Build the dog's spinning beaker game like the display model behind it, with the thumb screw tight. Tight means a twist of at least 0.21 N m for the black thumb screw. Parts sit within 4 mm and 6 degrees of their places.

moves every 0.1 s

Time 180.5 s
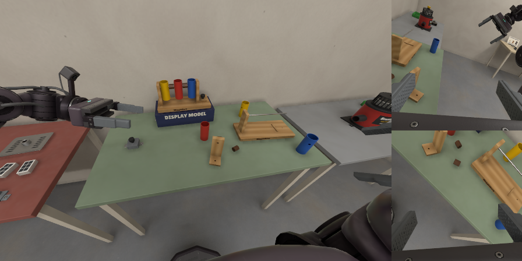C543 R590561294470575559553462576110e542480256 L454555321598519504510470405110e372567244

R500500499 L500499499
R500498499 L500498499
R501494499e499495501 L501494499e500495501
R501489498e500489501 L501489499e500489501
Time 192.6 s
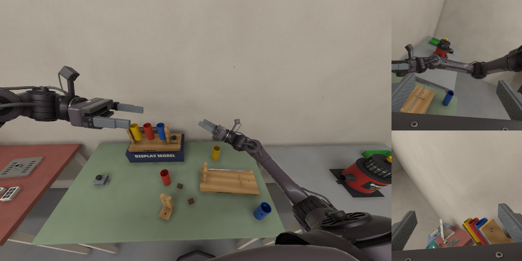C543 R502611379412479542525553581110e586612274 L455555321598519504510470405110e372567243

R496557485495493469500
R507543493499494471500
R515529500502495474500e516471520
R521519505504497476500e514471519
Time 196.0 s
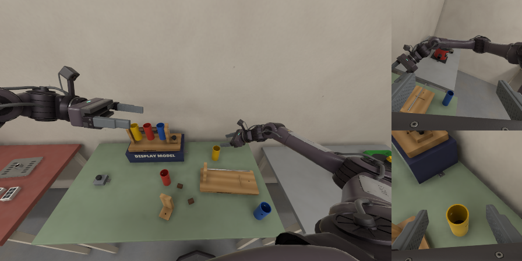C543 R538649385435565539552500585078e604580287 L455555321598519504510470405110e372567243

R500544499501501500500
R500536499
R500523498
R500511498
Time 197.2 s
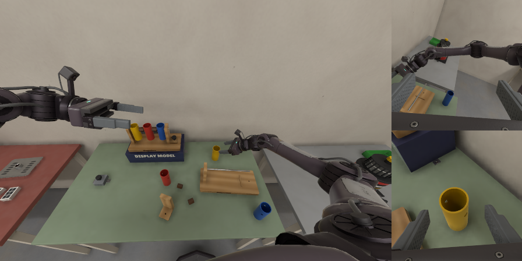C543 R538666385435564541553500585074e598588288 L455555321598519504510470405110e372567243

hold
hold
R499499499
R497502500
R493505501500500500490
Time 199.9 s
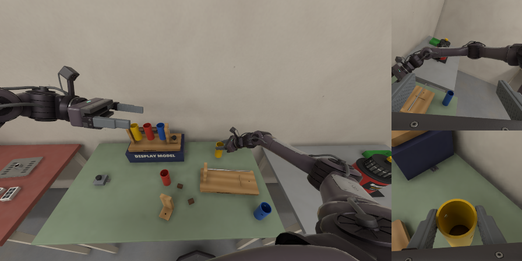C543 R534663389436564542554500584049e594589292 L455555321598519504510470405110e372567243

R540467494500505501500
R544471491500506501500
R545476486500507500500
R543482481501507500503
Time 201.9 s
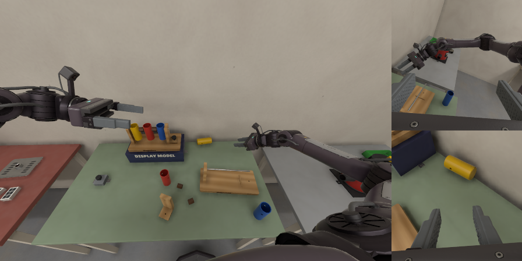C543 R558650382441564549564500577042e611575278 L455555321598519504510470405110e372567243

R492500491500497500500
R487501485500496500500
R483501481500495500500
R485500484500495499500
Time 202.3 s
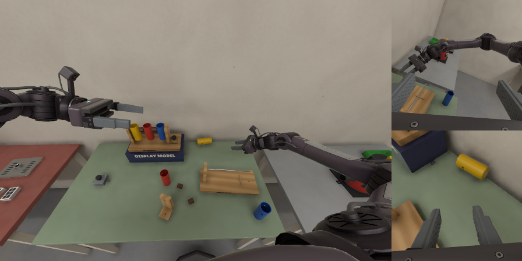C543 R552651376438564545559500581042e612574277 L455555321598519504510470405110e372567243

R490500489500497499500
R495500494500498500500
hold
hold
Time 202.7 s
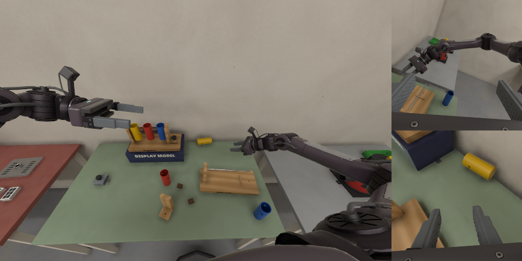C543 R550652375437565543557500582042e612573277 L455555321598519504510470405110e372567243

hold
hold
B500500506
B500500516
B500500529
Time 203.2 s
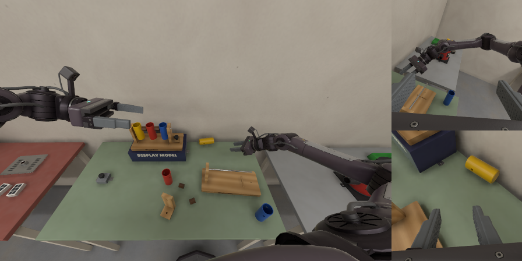C543 R550652375437564543557500582042e612573276 L454555321598519504510470405110e372567245

B500499539
B499499549
B499499558
B500499565
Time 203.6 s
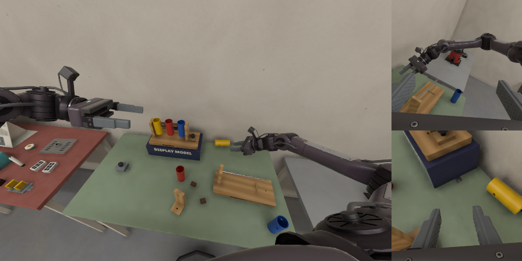C543 R550652375437565543557500582042e614573274 L454555321598519504510470405110e372567246

B500499570
B499499574
B499499576
B500499576
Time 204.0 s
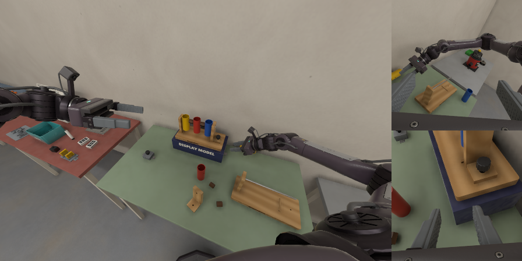C543 R550652375437565543557500582042e612573277 L454555321598519504510470405110e372567243

B500499575
B499499572
B499499567
B500499560
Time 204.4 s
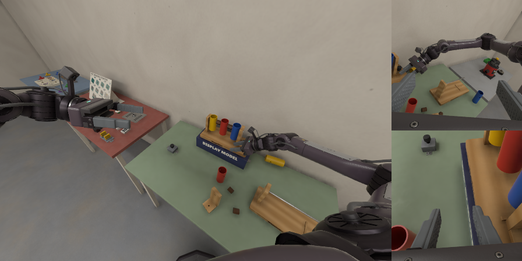C543 R550652375437565543557500582042e614573274 L455555321598519504510470405110e373567246

B500499552
B500500543
B500500532
B500500521
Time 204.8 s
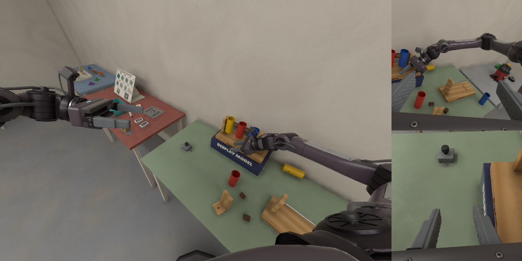C543 R550652375437565543557500582042e613573276 L455555321598519504510470405110e372567244

B500500510
hold
hold
hold
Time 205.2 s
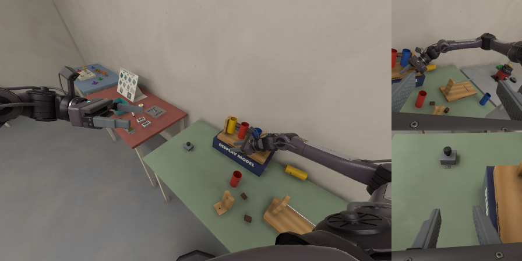C543 R550652375437565543557500582042e612573277 L455555321598519504510470405110e372567243

hold
hold
R503499494500500498531
R509499487500500496500
R518500478500500492500
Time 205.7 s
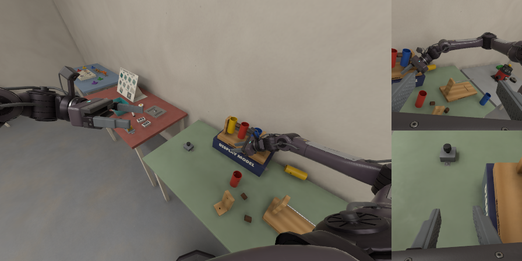C543 R552652373438566543557499582042e614571275 L455555321598519504510470405110e372567243

R526501470500500488500
R534501466499501485500
R539501464499501484500
R543501466499502483500
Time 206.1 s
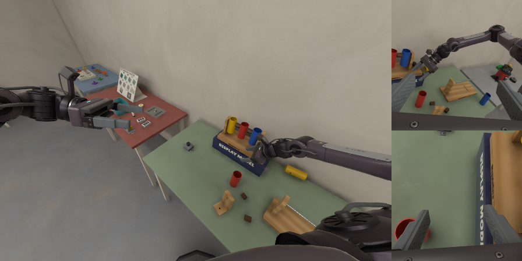C543 R566652359455578543556487582073e618555269 L454555321598519504510470405110e372567244

R546502470499502482500
R550501477499503482500
R552502483499503482500
R554505489500504482500
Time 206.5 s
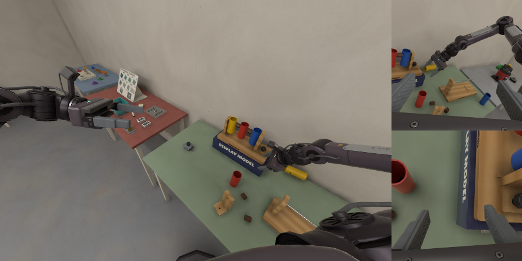C543 R588653349480588543554473580073e618541265 L454555321598519504510470405110e372567244

R554509495500504484500
R553515501499504485500
R550520504499505486500
R547523508500505487500
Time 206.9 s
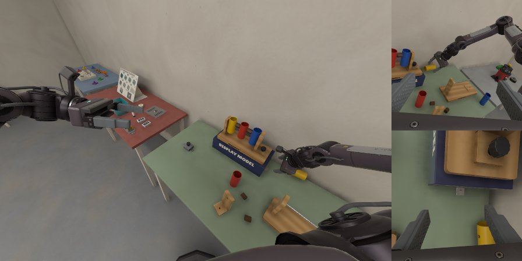C543 R612660349503590543552462576073e618543266 L454555321598519504510470405110e372567244

R545526510501504488500
R542527512501504489500
R540528513500504490500
R537527513500504491500
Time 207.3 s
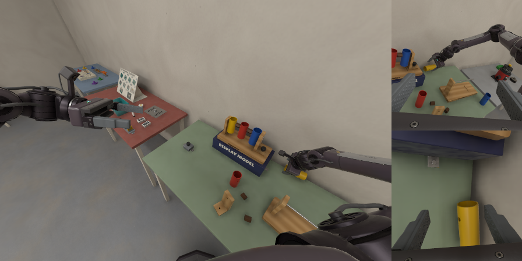C543 R629671354519588543550454574073e618559269 L454555321598519504510470405110e372567244

R531524511501504492500
R521516508501503494500
R512508505501501496500
R505503501
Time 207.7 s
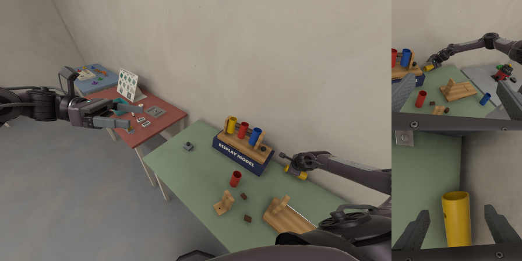C543 R641680358529586542548449571073e615571271 L454555321598519504510470405110e371567243

hold
hold
hold
R501503501499501501482
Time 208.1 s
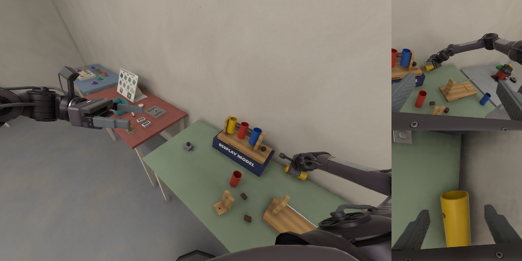C543 R642681358530586542547448571073e615571272 L454555321598519504510470405110e371567243

R502507503498501501500
R502510504497500502500
R503511504497500502500
R503511504
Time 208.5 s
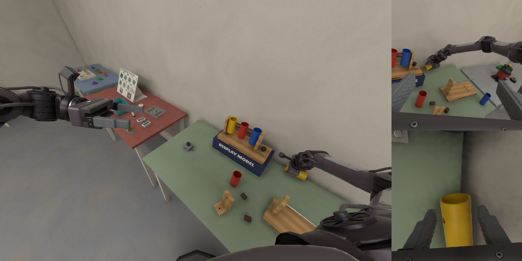C543 R643685360528588538549452573055e612578275 L454555321598519504510470405110e371567243

R502510503
R503509503500501500500
R503509503
R502508503500500500500
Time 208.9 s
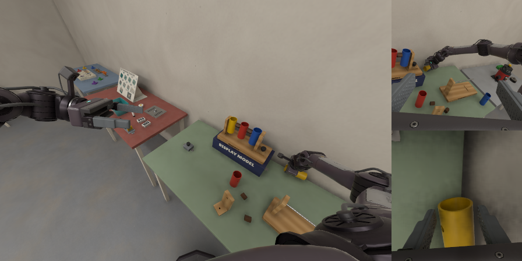C543 R645691362528588537550453573055e608584278 L454555321598519504510470405110e371567243

R501506502
R501505501
R501504501
hold
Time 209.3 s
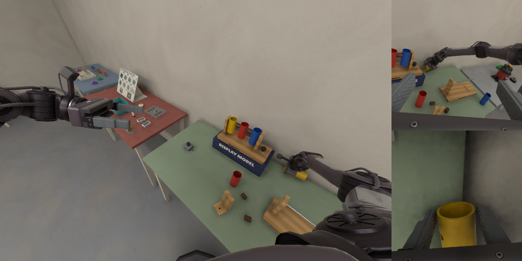C543 R646694364528588537550453573055e604587280 L454555321598519504510470405110e371567243

hold
hold
R499498499500500500487
R499499499
hold
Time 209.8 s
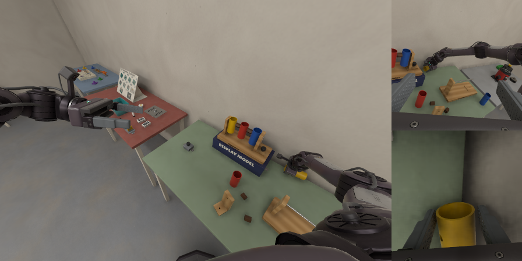C543 R646694364528588537550453573055e604588281 L454555321598519504510470405110e371567243

hold
hold
hold
hold
R500498498500500500492
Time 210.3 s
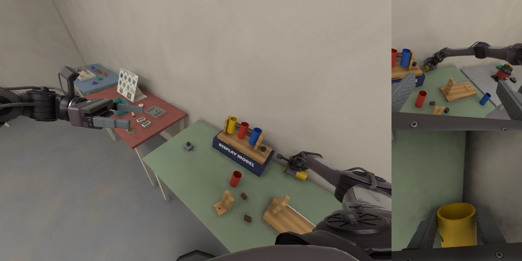C543 R646694364528589537550453573049e604588281 L454555321598519504510470405110e371567243

hold
hold
hold
R497493496501500500490
R494486492
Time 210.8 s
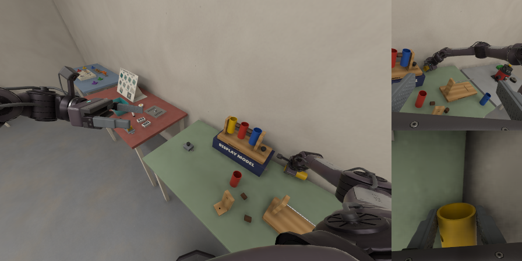C543 R646693363528588538550453573049e605587280 L454555321598519504510470405110e371567243

R490476486
R485468481
R479463475500502502500
R473462471500503504500
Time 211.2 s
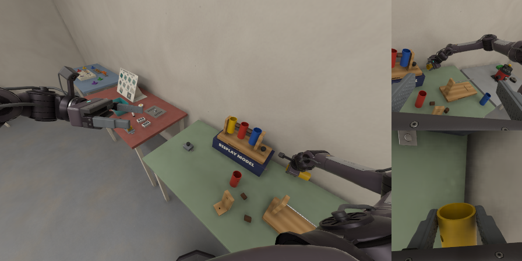C543 R639681356527588538552453572049e615570272 L454555321598519504510470405110e371567243

R468462472500504505500
R465464474500506507500
R459469480501508510500
R453474486502511512500e501477493
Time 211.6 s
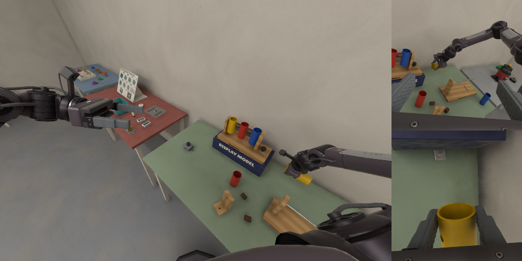C543 R627667347523590537560457568049e618549268 L454555321598519504510470405110e372567244

R448478495504513514500
R446481502506514515500
R446486506507515516500
R447487510509516515500
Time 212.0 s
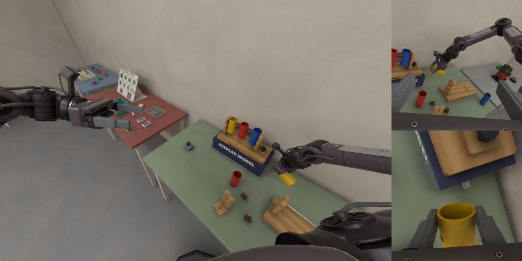C543 R601658346509591541583470548049e619545266 L454555321598519504510470405110e372567244

R449486514511517514500
R451485518512518514500
R453483523513518513500
R455481526513518511500
